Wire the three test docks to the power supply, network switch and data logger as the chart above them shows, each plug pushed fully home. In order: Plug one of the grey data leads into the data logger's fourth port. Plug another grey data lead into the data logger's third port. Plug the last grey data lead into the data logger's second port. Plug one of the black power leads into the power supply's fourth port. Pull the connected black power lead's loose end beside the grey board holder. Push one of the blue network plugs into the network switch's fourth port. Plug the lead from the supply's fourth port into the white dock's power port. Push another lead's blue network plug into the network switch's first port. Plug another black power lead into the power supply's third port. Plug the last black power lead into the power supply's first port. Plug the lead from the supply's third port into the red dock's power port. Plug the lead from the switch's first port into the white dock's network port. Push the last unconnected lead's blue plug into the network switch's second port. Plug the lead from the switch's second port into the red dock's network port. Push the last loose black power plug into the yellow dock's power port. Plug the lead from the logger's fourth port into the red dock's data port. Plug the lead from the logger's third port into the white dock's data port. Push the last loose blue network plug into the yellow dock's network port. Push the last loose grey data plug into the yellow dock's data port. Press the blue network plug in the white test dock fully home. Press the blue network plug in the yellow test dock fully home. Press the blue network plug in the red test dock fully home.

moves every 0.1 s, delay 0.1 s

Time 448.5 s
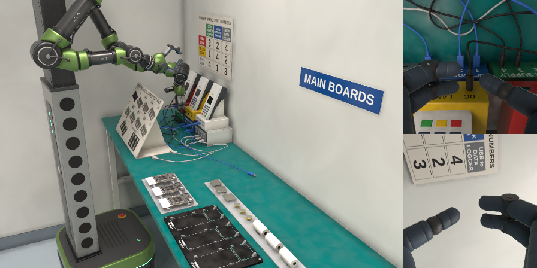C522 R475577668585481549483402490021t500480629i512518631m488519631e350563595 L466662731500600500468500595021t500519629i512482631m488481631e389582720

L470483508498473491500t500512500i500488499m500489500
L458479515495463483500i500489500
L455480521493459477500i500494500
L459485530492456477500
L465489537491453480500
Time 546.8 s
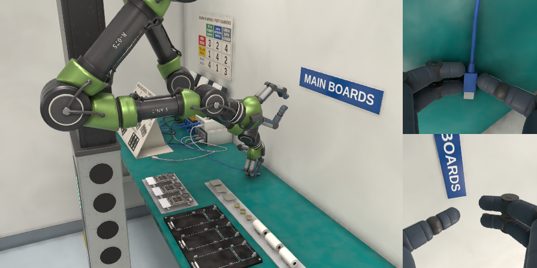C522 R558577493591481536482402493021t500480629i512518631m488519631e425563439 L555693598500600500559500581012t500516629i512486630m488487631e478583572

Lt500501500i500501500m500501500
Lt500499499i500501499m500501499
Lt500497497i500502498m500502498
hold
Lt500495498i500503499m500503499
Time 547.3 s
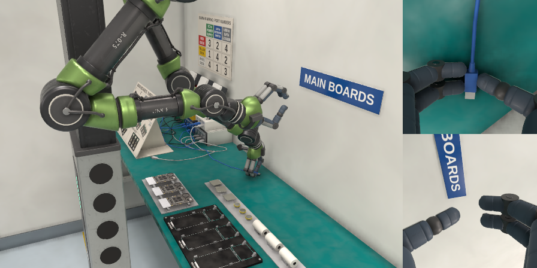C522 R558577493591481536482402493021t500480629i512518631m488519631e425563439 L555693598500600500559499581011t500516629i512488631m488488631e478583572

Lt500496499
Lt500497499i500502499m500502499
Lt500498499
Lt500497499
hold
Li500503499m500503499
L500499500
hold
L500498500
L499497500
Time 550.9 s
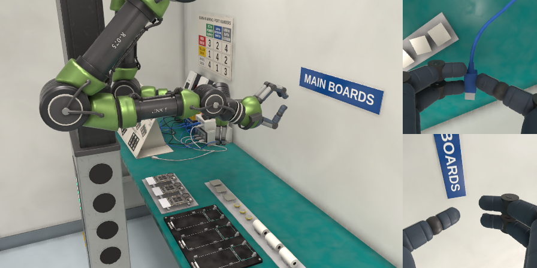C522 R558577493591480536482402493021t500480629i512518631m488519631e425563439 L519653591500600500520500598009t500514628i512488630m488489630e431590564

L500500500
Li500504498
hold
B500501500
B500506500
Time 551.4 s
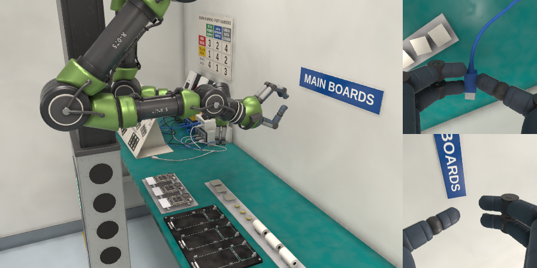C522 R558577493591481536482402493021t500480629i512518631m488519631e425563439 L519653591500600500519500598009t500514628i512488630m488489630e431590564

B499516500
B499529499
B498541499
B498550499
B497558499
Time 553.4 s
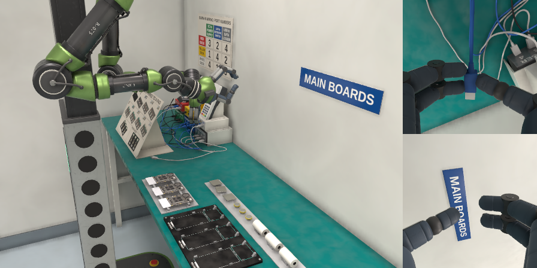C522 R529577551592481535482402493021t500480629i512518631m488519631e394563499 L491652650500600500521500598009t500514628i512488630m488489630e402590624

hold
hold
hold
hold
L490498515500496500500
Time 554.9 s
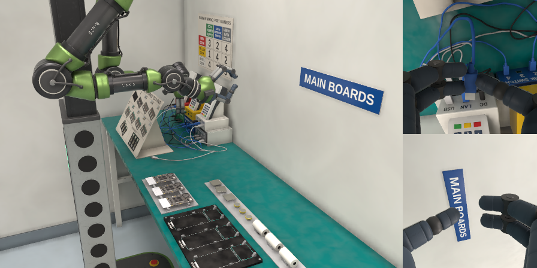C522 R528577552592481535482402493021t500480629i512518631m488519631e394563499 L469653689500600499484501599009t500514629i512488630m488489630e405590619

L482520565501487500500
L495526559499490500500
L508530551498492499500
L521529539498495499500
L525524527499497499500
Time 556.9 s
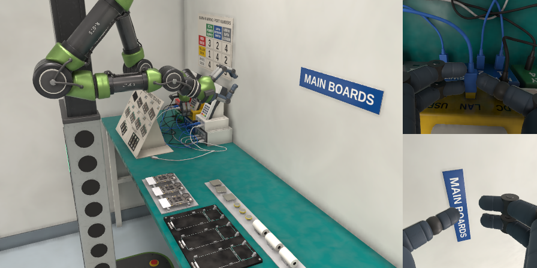C522 R528577552592481535482402493021t500480629i512518631m488519631e394563499 L473669724501600497466503594010t500515629i512488630m488489631e428588644

Lt500496498i500504498m500503498
Lt500495498
hold
L502499500t500492496i500507497m500506497
L504499501500501500500t500488492i500510494m500509495
L506498502500503500500t500488492i500511494m500510495
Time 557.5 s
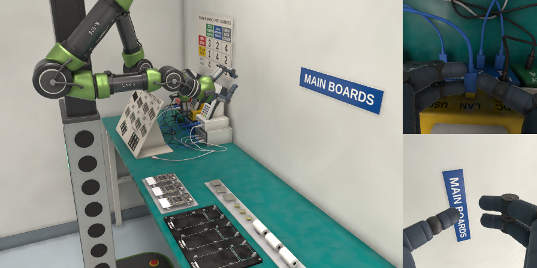C522 R528577552592481535482402493021t500480629i512518631m488519631e394563499 L474669724501600497466503594009t500515629i512488630m488489630e428588644

L507498503500504500500
L508497503
L509497504
L510497504
L512498505
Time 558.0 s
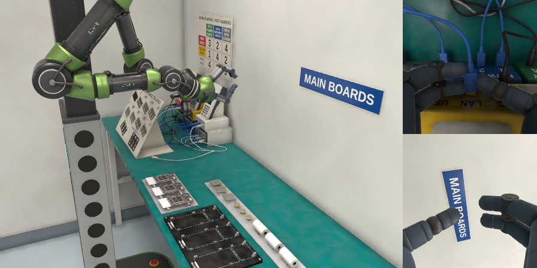C522 R528577552592480535482402493021t500480629i512518631m488519631e394563499 L475669724500600496469503595008t500514628i512488630m488489630e429587645

L512497505
hold
hold
hold
L504499501
L500499500
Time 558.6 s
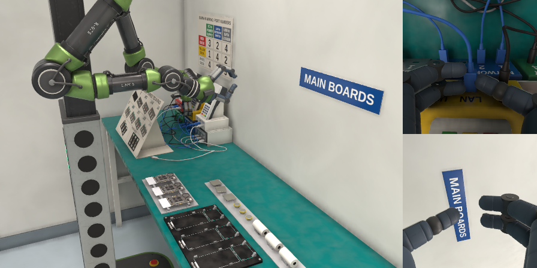C522 R528577552592480535482402493021t500480629i512518631m488519631e394563499 L476669725500600496469504595008t500514628i512488630m488489630e430587646

L498500499
L498499499
hold
L499499498
hold
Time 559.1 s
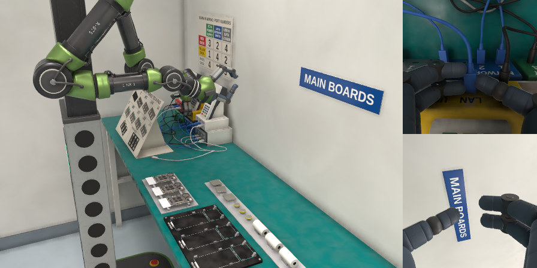C522 R529577552592481535482402493021t500480629i512518631m488519631e394563499 L476669725501600497469503595008t500514628i512488630m488489630e429587645

Lt500490494i500509495m500508495
Lt500489493i500510495m500509495
Lt500488493
Lt500494497i500505498m500505498
Lt500501500i500501500m500501500
Lt500502500i500499500m500499500
Lt500503500i500497500m500497500
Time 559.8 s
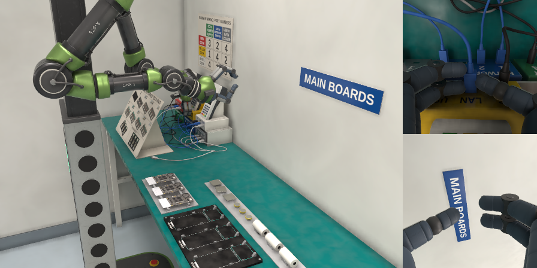C522 R529577552592481535482402493021t500480629i512518631m488519631e394563499 L475669725500600497469503595009t500514628i512488631m488489631e429587645

Lt500503500i500496500m500496500
Lt500503500i500496500m500496500
hold
Lt500501500i500497500m500496500
L498497499i500498500
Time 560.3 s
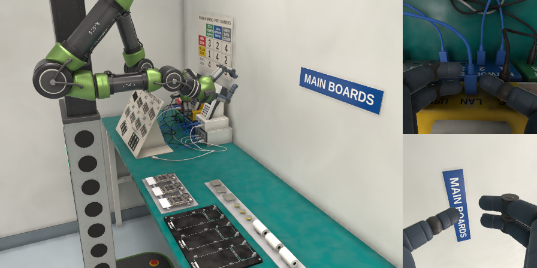C522 R528577552592481535482402493021t500480629i512518631m488519631e394563499 L475669725500600497469503595018t500519629i512483631m488484631e429587645

L495493498t500500501
L490486496
L485479493
L485479493
L489485494
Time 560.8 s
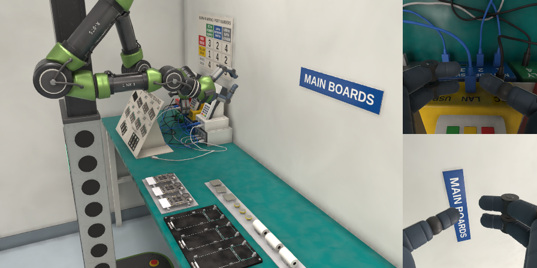C522 R529577552592481535482402493021t500480629i512518631m488519631e394563499 L472664724501600497469503595020t500519630i512482631m488482631e426588643

hold
hold
L500500500
hold
L501499497500501500500t500496500i500504500m500505500
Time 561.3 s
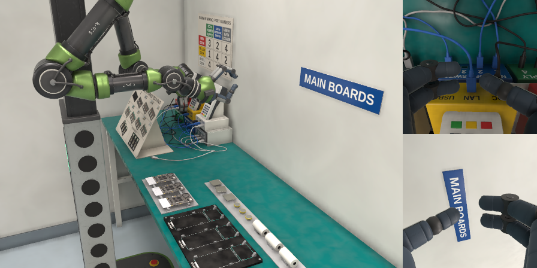C522 R528577552592481535482402493021t500480629i512518631m488519631e394563499 L470662722500600497469503595020t500519630i512482631m488482631e424589640

L506493483500504500500t500495500i500505500
L512488465501506500500t500495500i500505500m500505500
L518486448501508500500t500495500i500505500m500505500
L521488437501508500500t500495500i500505500m500505500
L523491433500508500500t500495500i500505500m500505500
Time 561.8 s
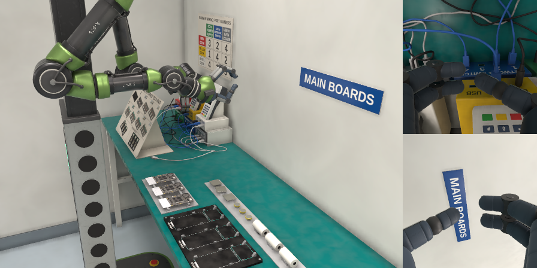C522 R528577552592481535482402493021t500480629i512518631m488519631e394563499 L474659714500600498474502597010t500514630i512487631m488487631e421590634

L524493432500507500500t500495500i500505500m500506500
L524494432499507500500t500495500i500505500m500506500
L524495432499507500500t500499500i500501500m500501500
L524496432499506500500t500497498i500502498m500502498
L524496432500506499500t500495497i500504498m500504498
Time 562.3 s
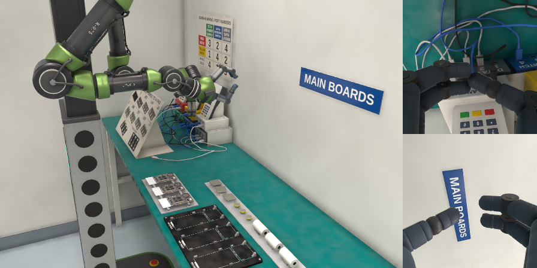C522 R528577552592481535482402493021t500480629i512518631m488519631e394563499 L485656683499600499486501599000t500507630i512493631m488494631e413591626

L524497431500506499500t500492495i500506497m500506497
L524497431499507499500
L525497431499506500500t500495497i500504498
L525497432499506500500i500504498m500504498
L525498432499506500500
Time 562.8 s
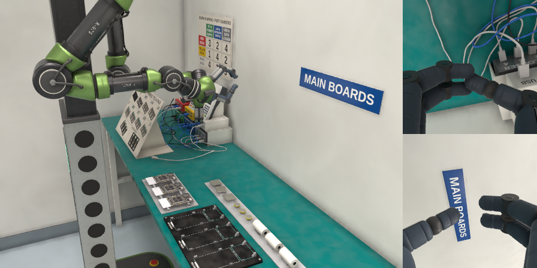C522 R528577552592481535482402493021t500480629i512518631m488519631e394563499 L495654655500600500495500600000t500503627i512496629m488496630e411591625

L525498432499507500500
L525498431499507500500m500504498
L525498431499507500500
L525498431499506500500
L526497431499506500500
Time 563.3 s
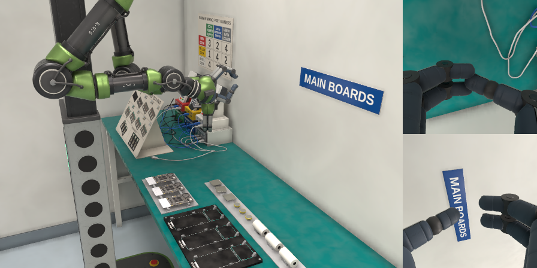C522 R528577552592481535482402493021t500480629i512518631m488519631e394563499 L505654629500600500504500600000t500503627i512496629m488497629e420591625

L525497431500507500500
L524498432500508500500
L522498437500509500500
L519498445499508500500
L513499463499506500500
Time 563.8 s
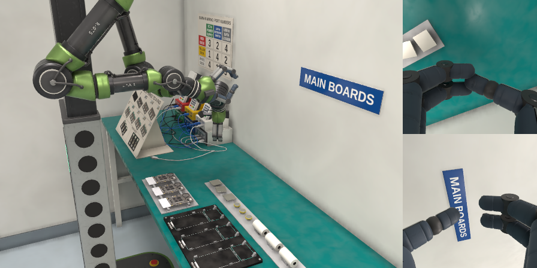C522 R529577552592481535482402493021t500480629i512518631m488519631e394563499 L517653598500600501516499599000t500503627i512496629m488497629e435588617

L506499481
hold
hold
hold
hold
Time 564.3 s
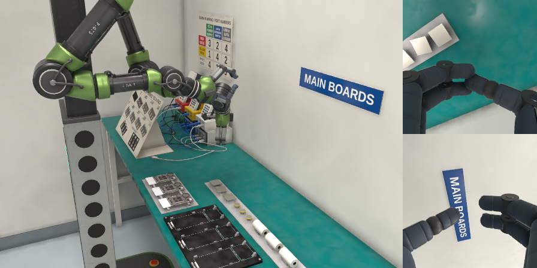C522 R529577552592481535482402493021t500480629i512518631m488519631e394563499 L519653591500600500519500598000t500503627i512496629m488497629e440586612

hold
hold
L500500501
hold
L499500502
hold
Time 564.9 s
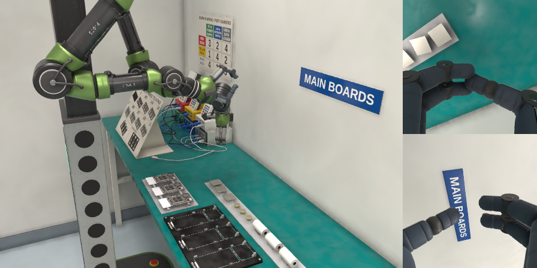C522 R529577552592481535482402493021t500480629i512518631m488519631e394563499 L519653591500600500519500598000t500503627i512496629m488497629e440586612

hold
hold
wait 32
L486504510500499499500
L471508520t500501499i500499500m500499499
L455514530500497500500t500510501i500491501m500490500
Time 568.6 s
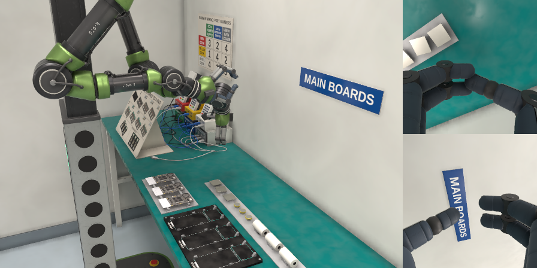C522 R529577552592481535482402493021t500480629i512518631m488519631e394563499 L519653592500600500519500598000t500503627i512496629m488497629e439586613

L447516535500497500500t500515502i500486501m500486501
L443518538500497500500t500514502i500487501m500487501
L442519539500497500500m500492501
L442519538
L443520537500498500500
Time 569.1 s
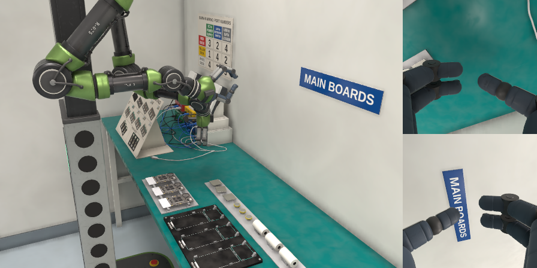C522 R528577552592481535482402493021t500480629i512518631m488519631e394563499 L500659604500600500516500599016t500517629i512484630m488484630e418591624

L443521537
L444523536500499500500
L445523535
L449522533501499500500
L455519529501499500500
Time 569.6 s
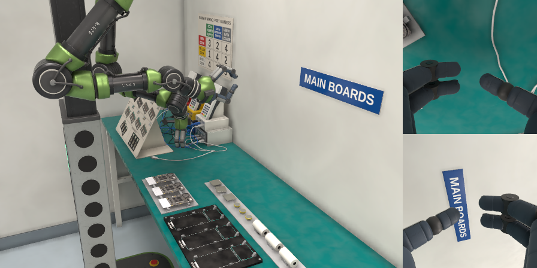C522 R528577552592481535482402493021t500480629i512518631m488519631e394563499 L474669621500600499513500599020t500519629i512482630m488482630e394589633

L463516524
L476511515
L488505508
hold
L500500500
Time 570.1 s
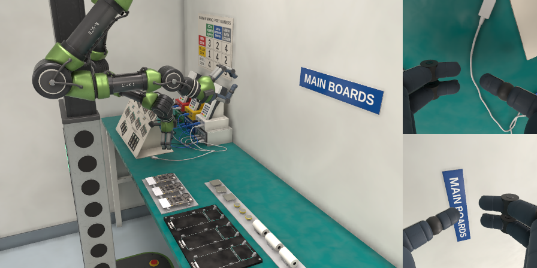C522 R528577552592481535482402493021t500480629i512518631m488519631e394563499 L460675630500600500513500599020t500519629i512482630m488482630e382585635

hold
hold
L500516501
L500531502
L500542502499499500500
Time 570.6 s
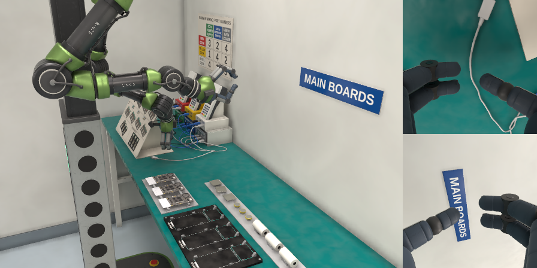C522 R528577552592481535482402493021t500480629i512518631m488519631e394563499 L460675630500600500513500599020t500519629i512482630m488482630e382585635

L500540502
L500533501
L499524500500500500500
L500514500
hold
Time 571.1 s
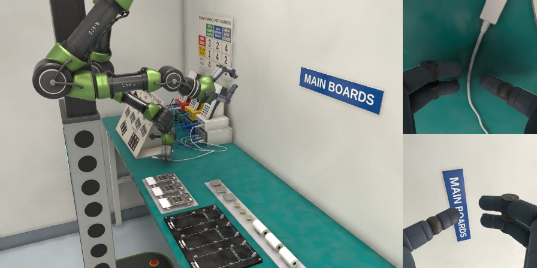C522 R528577552592481535482402493021t500480629i512518631m488519631e394563499 L460691631500600500512500599020t500519629i512482630m488482630e389587633

L500502500
hold
Lt500501501
hold
Lt500496501i500505500m500505500
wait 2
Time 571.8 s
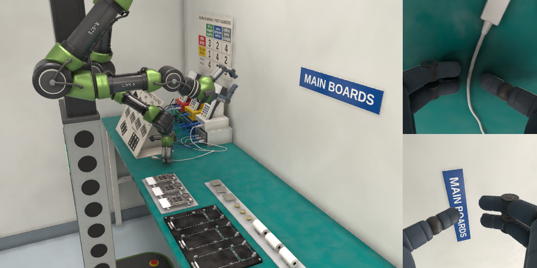C522 R528577552592481535482402493021t500480629i512518631m488519631e394563499 L460693631500600500512500599019t500519629i512482630m488483630e390587632

Lt500495500i500505500m500505500
Lt500495500i500505500m500505500
Lt500495500m500505500
Lt500495500i500505500m500505500
Lt500496500i500505500m500505500
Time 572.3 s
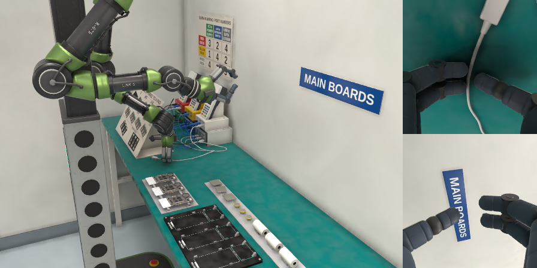C522 R528577552592481535482402493021t500480629i512518631m488519631e394563499 L460693631500600500512500599006t500513629i512490630m488490630e390587632

Lt500496500i500505500m500505500
Lt500496500i500505500m500505500
L503497498500501500500t500496501i500505500m500505500
L509491494500503500500t500495500i500505500m500505500
L518488487500505500500t500499499i500502499m500502499
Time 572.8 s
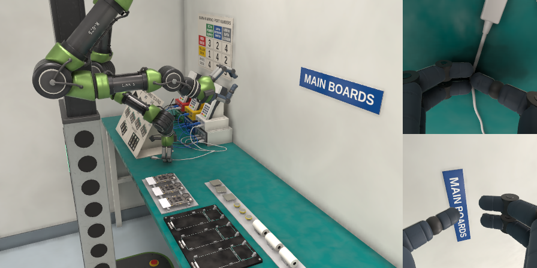C522 R528577552592481535482402493021t500480629i512518631m488519631e394563499 L460693631500600500512500599000t500509629i512495631m488495631e390587632

L529489479500507500500t500496497i500504498m500504498
L536494473500508500500t500494496i500505497m500506497
L539499469500508501500t500492495i500506496m500507496
L540501468500507501500
L540501469500507500500
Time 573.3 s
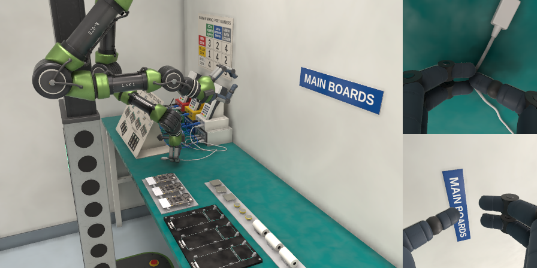C522 R528577552592481535482402493021t500480629i512518631m488519631e394563499 L471689622500600500521500598000t500508630i512497631m488498631e398589632

L540501470499507500500
L540501472499506500500m500505497
L536503476499504500500
L529506482
L520507488
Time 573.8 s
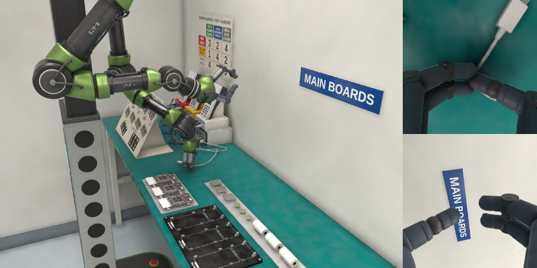C522 R528577552592481535482402493021t500480629i512518631m488519631e394563499 L486690611500600500530500596000t500508630i512497631m488498631e415591625

hold
hold
hold
hold
Lt500495497i500503498m500503498
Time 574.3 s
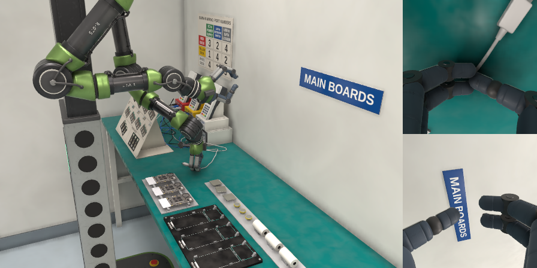C522 R529577552592481535482402493021t500480629i512518631m488519631e394563499 L493692607500600499531501595000t500508630i512498631m488498631e422590622

Lt500502498i500495499m500495499
Lt500510500i500486500m500486500
Lt500513500i500485500m500483500
Li500486500m500485500
Li500493500m500492500
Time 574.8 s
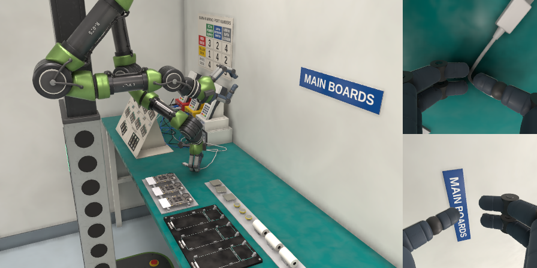C522 R528577552592481535482402493021t500480629i512518631m488519631e394563499 L493692607500600499531501595010t500515629i512488630m488488630e422590622

hold
hold
L500497500
L500491500
L499482502500496500500
L496471504500489500500
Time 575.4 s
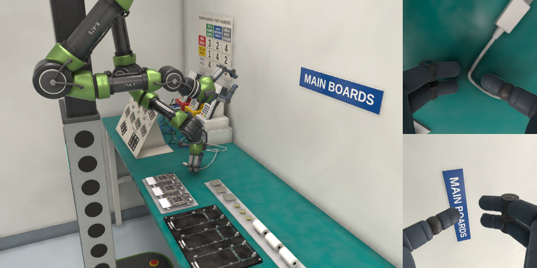C522 R528577552592481535482402493021t500480629i512518631m488519631e394563499 L493691607500600499531501595023t500521629i512481630m488480630e421590622

L493467507500475500500
L490470509500460499500
L490477510498448498500
L489483511496442496500
L489487512493441494500
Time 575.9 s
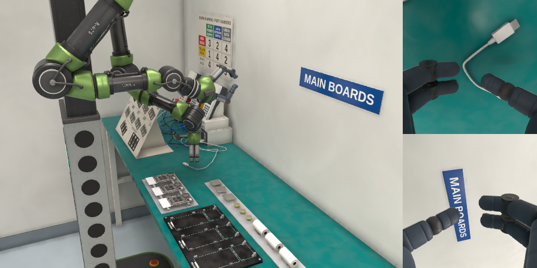C522 R528577552592481535482402493021t500480629i512518631m488519631e394563499 L491680609501600499500501600023t500521629i512481630m488480630e418591624

L488490512492441493500
L488493512492441493500
L489494510492441495500
L489495510493440497500
L490496509493440499500
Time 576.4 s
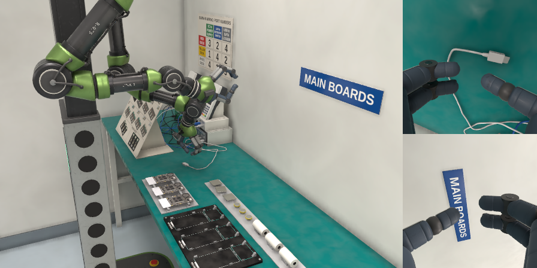C522 R528577552592481535482402493021t500480629i512518631m488519631e394563499 L486675614515599495420515558023t500521629i512481630m488480630e412591626

L491498509494440501500
L492499508494440502500
L493499508495441505500
L493500508495443510500
L494501507495448513500
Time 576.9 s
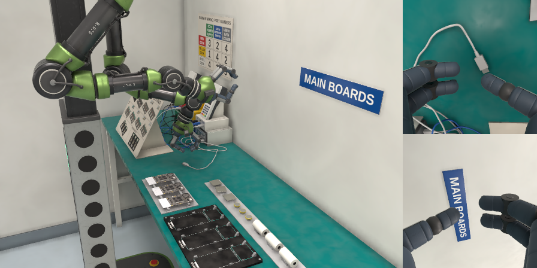C522 R528577552592481535482402493021t500480629i512518631m488519631e394563499 L483674617517599500403517483023t500521629i512481630m488480630e408591626

L496503505496454513500
L498503503497466510500
L499502502498480505500
L499500501499492502500
hold
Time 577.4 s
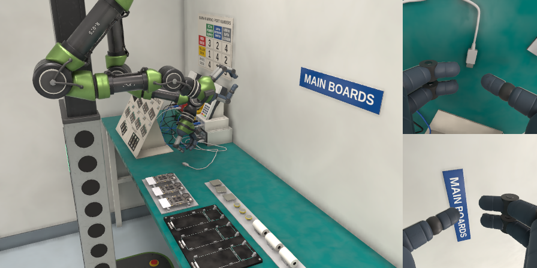C522 R529577552592481535482402493021t500480629i512518631m488519631e394563499 L481675620500600500435500424023t500521629i512481630m488480630e411591625

hold
hold
L500516499500507499500
L500532497500513499500
L500542497500513500500
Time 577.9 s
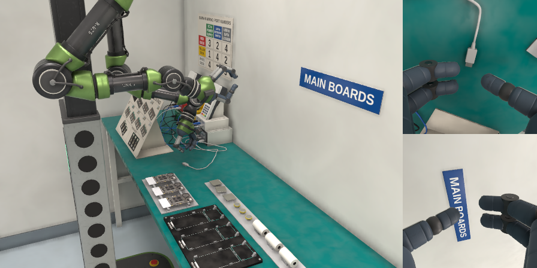C522 R528577552592481535482402493021t500480629i512518631m488519631e394563499 L480676620500600500436500423023t500521629i512481630m488480630e411591625

L500540498500508500500
L500532499
L500524499
L500514500
hold
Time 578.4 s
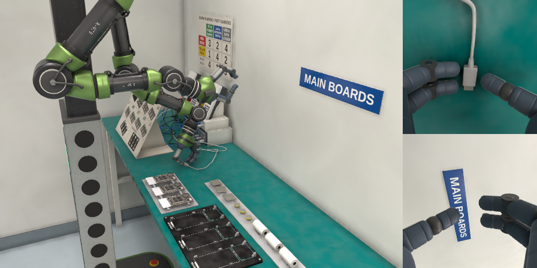C522 R529577552592481535482402493021t500480629i512518631m488519631e394563499 L480691619500600500427500431023t500521629i512481630m488480630e420591626

hold
L499501500t500500501
hold
hold
Lt500496501i500504500m500505500
hold
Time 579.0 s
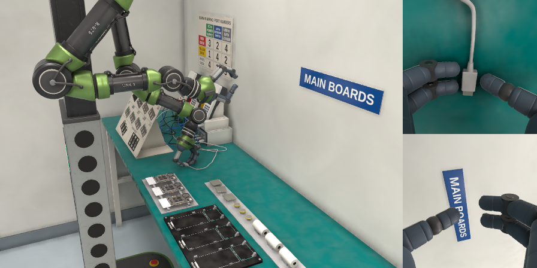C522 R528577552592481535482402493021t500480629i512518631m488519631e394563499 L480693619500600500427500431022t500520629i512481630m488480630e421590626

Li500504500
Lt500496500i500504500m500505500
Lt500495500i500504500m500505500
Li500504500m500505500
Lt500499500i500499500m500500499
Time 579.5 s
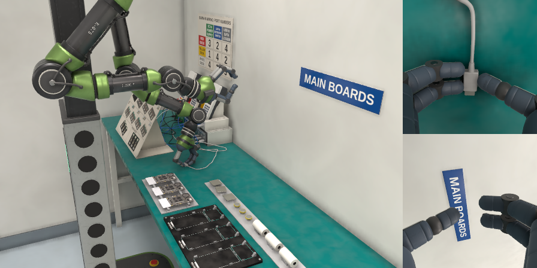C522 R528577552592481535482402493021t500480629i512518631m488519631e394563499 L480693618500600500427500431013t500517629i512486630m488487631e421590626

Lt500498498i500501499m500501498
L501500501t500497498m500502498
L501496501i500502499
L500490501
L499484501
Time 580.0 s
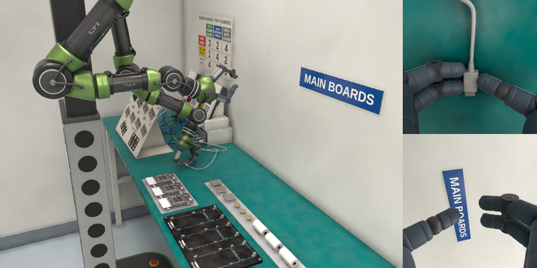C522 R528577552592481535482402493021t500480629i512518631m488519631e394563499 L480693619500600500427500431012t500516628i512486630m488487630e421591626

L499479500
L499474500t500499500m500501500
L500474500
L499476500
L500482500t500498499m500502499
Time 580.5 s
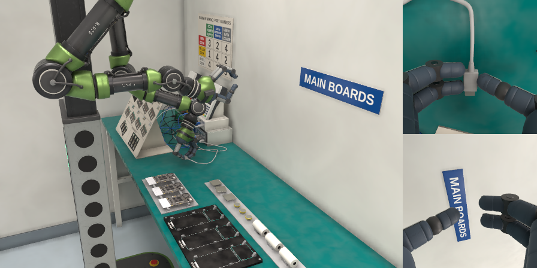C522 R528577552592481535482402493021t500480629i512518631m488519631e394563499 L480683619500600500427500431013t500516629i512486630m488487630e415591626

hold
L500496500
hold
hold
hold
L505489506502513494500t500497499
